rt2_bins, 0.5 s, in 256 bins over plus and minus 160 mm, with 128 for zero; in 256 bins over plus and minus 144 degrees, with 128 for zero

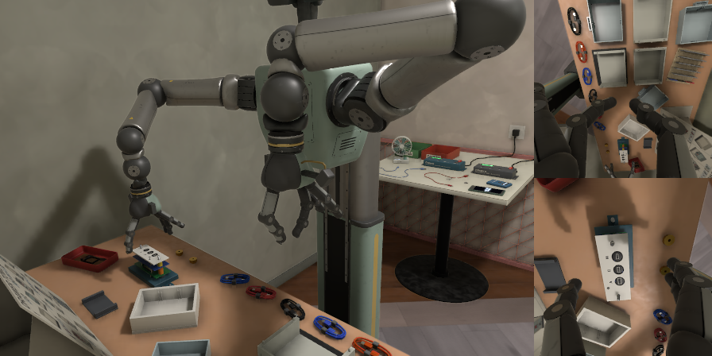R 461 -290 121, -3 -2 -100, -99 -15 4, 124, tips 0 -72 145, 23 70 147, 0 69 147, -23 103 129. L 415 324 345, 1 1 -100, 100 0 1, 18, tips 0 18 145, 23 -103 129, 0 -17 147, -23 -103 129. Base. Camera 814 805 645, -57 -76 -30, -79 61 -5

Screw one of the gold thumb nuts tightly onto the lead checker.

0 57 95 118 129 127 128 74 128 138 129 128 114 129 128 114 128 128 128 128 127 127 128 128 128 128 218 128 128 128 128 128 128 128 128 128 128 128 128 128 128 128
